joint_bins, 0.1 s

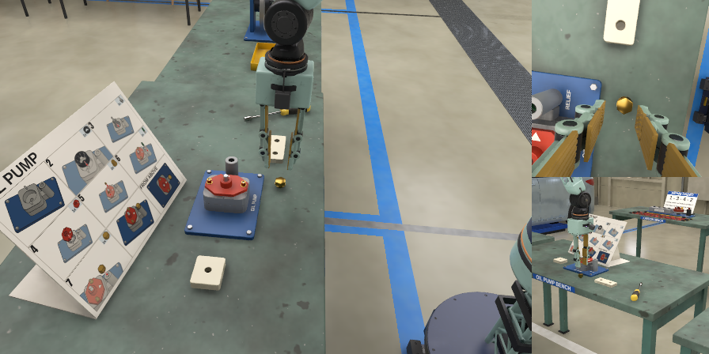R joints 8 42 110 0 26 -98, 755 -100 94, 2 0 -100, -100 0 -2, 44. Torso joints 153. Camera 714 712 691, 7 -77 -63, -99 -10 2

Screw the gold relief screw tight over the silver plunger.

128 130 128 127 127 128 63 128
